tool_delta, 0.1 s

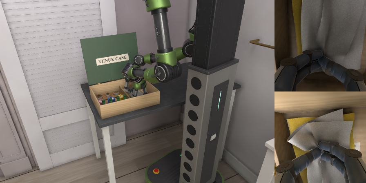R -70 689 1329, -3 100 6, 91 0 41, 0, tips 0 -6 142, 12 6 145, -12 7 144. L -7 688 1196, -1 100 2, 91 0 41, 0, tips 0 5 142, 12 -4 144, -12 -5 144. Base. Camera 715, -2 46 89, 100 4 0

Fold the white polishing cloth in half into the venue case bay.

R500501495t500523486i500482491m500482491 L501501495t500478486i500517491m500519490 B500500500
